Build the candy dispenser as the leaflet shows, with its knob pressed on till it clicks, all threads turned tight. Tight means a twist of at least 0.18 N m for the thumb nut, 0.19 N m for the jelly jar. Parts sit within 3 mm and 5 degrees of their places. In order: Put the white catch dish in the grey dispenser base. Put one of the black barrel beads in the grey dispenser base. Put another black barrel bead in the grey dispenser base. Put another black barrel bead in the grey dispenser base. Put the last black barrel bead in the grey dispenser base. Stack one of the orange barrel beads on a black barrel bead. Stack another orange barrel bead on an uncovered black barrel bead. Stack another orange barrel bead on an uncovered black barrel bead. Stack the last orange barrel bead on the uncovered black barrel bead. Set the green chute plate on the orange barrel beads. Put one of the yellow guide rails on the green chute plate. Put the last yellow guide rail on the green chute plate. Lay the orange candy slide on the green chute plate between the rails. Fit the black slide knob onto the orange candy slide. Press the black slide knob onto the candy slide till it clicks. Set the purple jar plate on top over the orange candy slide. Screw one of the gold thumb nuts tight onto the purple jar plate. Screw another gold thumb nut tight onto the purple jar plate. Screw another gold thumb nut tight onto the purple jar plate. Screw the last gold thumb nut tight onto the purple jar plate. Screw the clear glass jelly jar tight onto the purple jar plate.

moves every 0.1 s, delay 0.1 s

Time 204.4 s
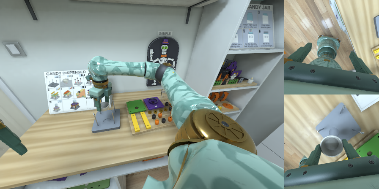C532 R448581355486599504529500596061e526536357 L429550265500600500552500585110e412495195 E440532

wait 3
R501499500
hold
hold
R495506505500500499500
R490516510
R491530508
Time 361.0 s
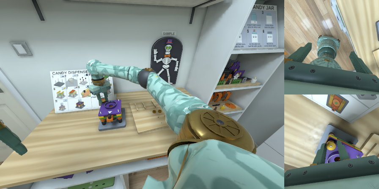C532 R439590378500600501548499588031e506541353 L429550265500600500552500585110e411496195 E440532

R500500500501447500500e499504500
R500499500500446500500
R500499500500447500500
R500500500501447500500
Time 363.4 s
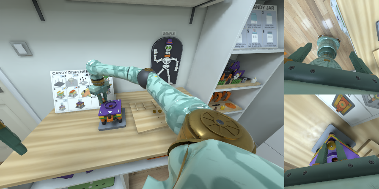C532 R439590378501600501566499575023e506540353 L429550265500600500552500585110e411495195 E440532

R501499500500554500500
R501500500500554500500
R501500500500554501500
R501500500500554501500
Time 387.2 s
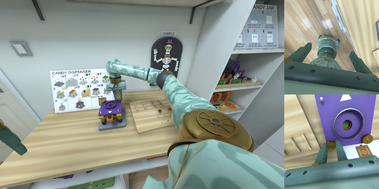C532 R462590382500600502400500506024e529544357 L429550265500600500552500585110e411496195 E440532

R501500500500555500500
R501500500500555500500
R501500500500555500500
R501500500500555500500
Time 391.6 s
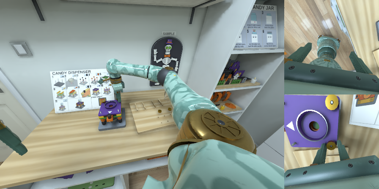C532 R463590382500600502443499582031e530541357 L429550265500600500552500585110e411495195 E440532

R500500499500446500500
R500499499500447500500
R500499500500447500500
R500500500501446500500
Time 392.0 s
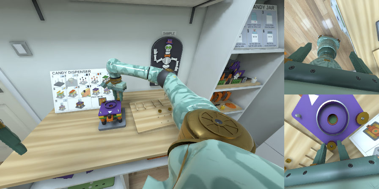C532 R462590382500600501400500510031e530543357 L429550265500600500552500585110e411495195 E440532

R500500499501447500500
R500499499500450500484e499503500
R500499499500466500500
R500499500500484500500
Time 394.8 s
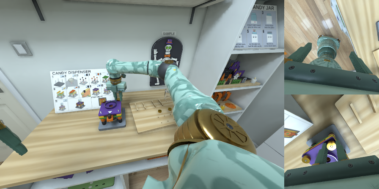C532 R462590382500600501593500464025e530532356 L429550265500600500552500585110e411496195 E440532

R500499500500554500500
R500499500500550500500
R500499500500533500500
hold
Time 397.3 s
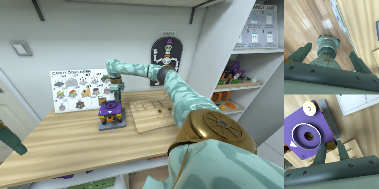C532 R463590382501600501487499599032e530540357 L429550265500600500552500585110e411495195 E440532

R500499500500447500500
R500500500500447500500e500503500
R500500500500447500500
R500499499500446500500
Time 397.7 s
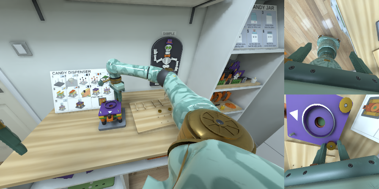C532 R462590382500600502422499563032e530542357 L429550265500600500552500585110e411496195 E440532

R500499499500446500500
R500500500501446500500
R500500500501446500500
R500500499500449500484
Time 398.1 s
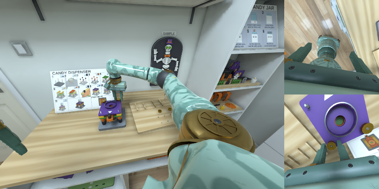C532 R462590382500600502402501481032e529545357 L429550265500600500552500585110e411496195 E440532

R500499499500465500500
R500499500500484500500
R500499499500497500500
R500499500500507500500
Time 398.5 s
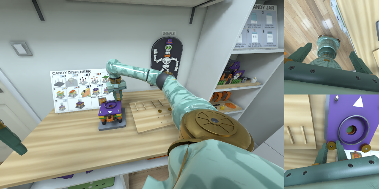C532 R462590382500600502413501451025e529546357 L429550265500600500552500585110e411496195 E440532

R500499500500525500500
R501499500500543500500
R501499500500552500500
R501499500500554500500
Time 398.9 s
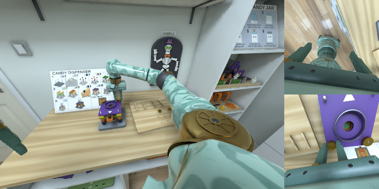C532 R462590382500600502400501491025e529545357 L429550265500600500552500585110e411496195 E440532

R500499500500554500500e500489500
R500499500500555500500
R500499500500555500500
R500499500500555500500
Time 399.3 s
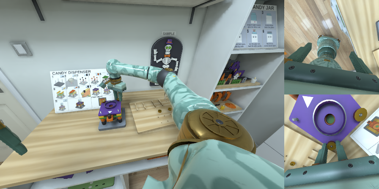C532 R462590382501600502423499564025e529541357 L429550265500600500552500585110e411496195 E440532

R500499500500554500500
R500499499500554500500
R500499499500554500500
R500499499500554500500
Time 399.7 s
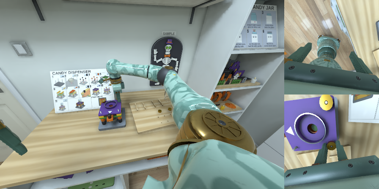C532 R463590382501600501490499599025e530539357 L429550265500600500552500585110e411496195 E440532

R500499500500554500500
R500499500500554500500
R500499500500554500500
R500499500500555500500
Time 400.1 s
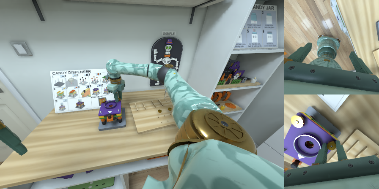C532 R462590382501600501570499572025e530537357 L429550265500600500552500585110e411496195 E440532

R500499500500554500500
R500499500500555500500e500491499
R500499500500555501500
R500499500500555500500
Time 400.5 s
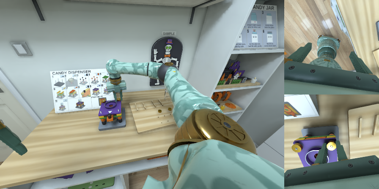C532 R462590382500600501599499512025e530534357 L429550265500600500552500585110e411495195 E440532

R500499500500554500500
R500499500500554500500
R500499500500554500500
R501499500500551500500
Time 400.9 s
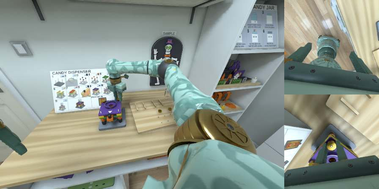C532 R462590382500600501579500439025e529531356 L429550265500600500552500585110e411495195 E440532

R501499500500533500500
R501499500500513500500
hold
hold
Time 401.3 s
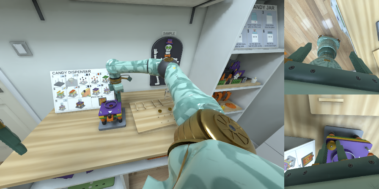C532 R462590382500600501550501413025e529530356 L429550265500600500552500585110e411495195 E440532

R501499500500496500510
R501499500500490500507
R501499500500474500500e500500500
R501500499500457500500
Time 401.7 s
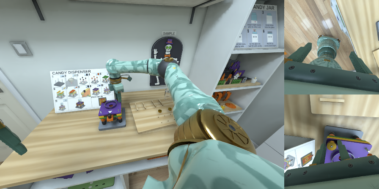C532 R462590382500600501558501419032e529531356 L429550265500600500552500585110e411495195 E440532

R500500499500448500500
R501500499500447500500
R501499500501447500500
R501499500500447500500
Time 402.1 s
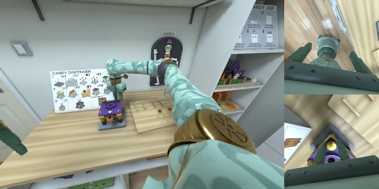C532 R462591382500600501597500478032e530534357 L429550265500600500552500585110e411496195 E440532

R501499500500446500500
R500500500500447500500
R500500499500446500500e501503500
R501500499500446500500
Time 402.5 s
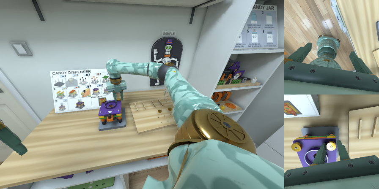C532 R462591382500600501585499552032e530536357 L429550265500600500552500585110e411496195 E440532

R501499500500447500500
R501499501501446500500
R500499500501447500500
R500500500500447500500
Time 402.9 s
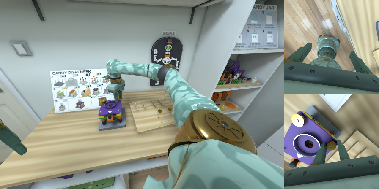C532 R463590382500600501525498597032e530539357 L429550265500600500552500585110e411495195 E440532

R500500500500446500500
R500500500500447500500
R500499499501447500500
R500499499501446500500e500504500
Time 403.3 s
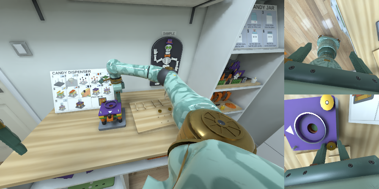C532 R463590382500600501451499587032e530542357 L429550265500600500552500585110e411495195 E440532

R500499500501446500500
R500500500500446500500
R500500500500446500500
R500500500500446500500
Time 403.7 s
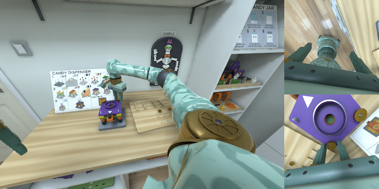C532 R462591382500600502404500528032e529544357 L429550265500600500552500585110e411496195 E440532

R500499499501447500500
R500499499501450500484e499503500
R500499499500466500500
R500500500500484500500
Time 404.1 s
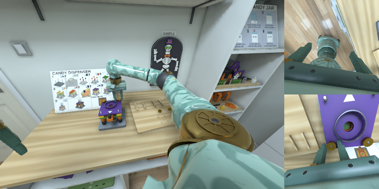C532 R462591382500600502410501457025e529546357 L429550265500600500552500585110e411496195 E440532

R500500500500497500500
R500500500500506500500
R500500500500525500500
R501500500500543500500
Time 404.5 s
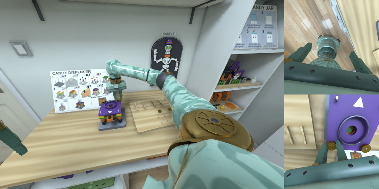C532 R462591383500600502407501464025e529546357 L429550265500600500552500585110e411496195 E440532

R501500500500552500500
R501500500500554500500
R501500500500555500500
R501500500500554500500
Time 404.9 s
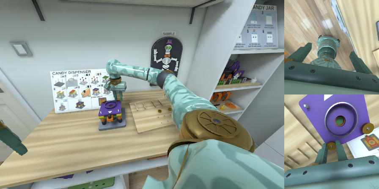C532 R462591383500600502408500538025e529543357 L429550265500600500552500585110e411496195 E440532

R501500500500554500500
R501500500500554500500
R501500500500555500500e500491500
R501500500500554501500
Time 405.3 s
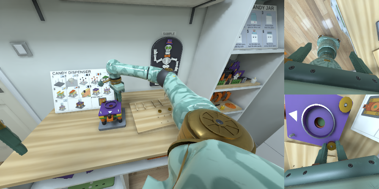C532 R462591382501600502452499588025e529541357 L429550265500600500552500585110e411496195 E440532

R501500499500554501500
R501500499500554500500
R501500499500554500500
R501500499500555500500
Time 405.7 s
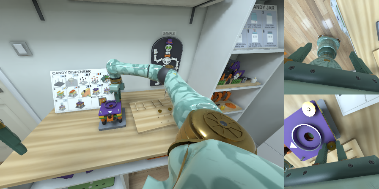C532 R463590382501600502527498596025e530538357 L429550265500600500552500585110e411495195 E440532

R501500499500555500500
R501500499499554500500
R500500500499554500500
R500500500500555500500e499492499
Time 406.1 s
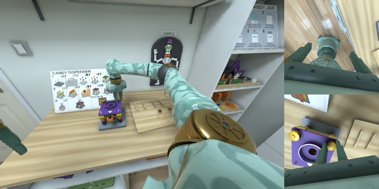C532 R462591382500600501587499549025e530536357 L429550265500600500552500585110e411495195 E440532

R500500500500554500500
R501500500500554500500
R501500500500555500500
R500500500500555500500
